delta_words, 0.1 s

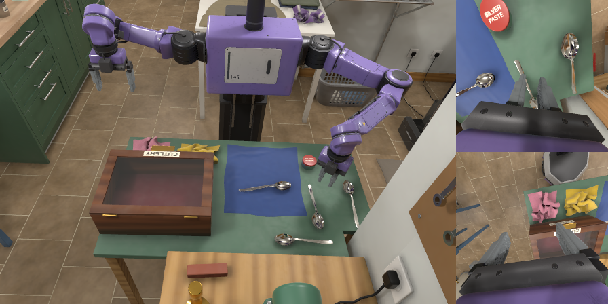R -334 620 848, 0 100 0, 100 0 1, 94. L 367 845 666, -1 100 0, 84 1 -53, 27. Base. Camera 931, 3 73 68, 100 -4 0

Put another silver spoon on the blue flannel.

R right 0 L right 36 down 5 near 7 ccw 11 B500500500
